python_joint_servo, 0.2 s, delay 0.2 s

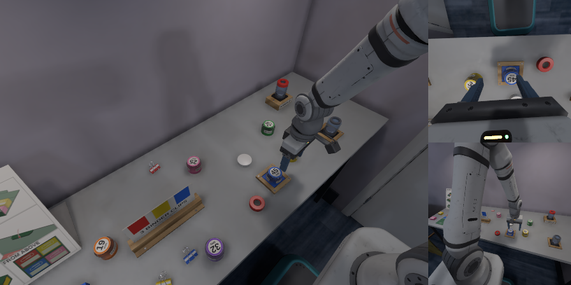R joints 23 20 133 -1 26 -23, 405 -150 105, 0 -1 -100, 0 100 -1, 74. Torso joints 530. Camera 256 294 666, 50 -42 -75, -67 -74 -3
arm.servo_j([0.406, 0.356, 2.319, -0.014, 0.461, -0.393])
arm.gripper.move(0.074)
torso.move(0.530)

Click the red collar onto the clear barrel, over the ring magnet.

arm.servo_j([0.143, 0.338, 2.403, -0.002, 0.398, -0.142])
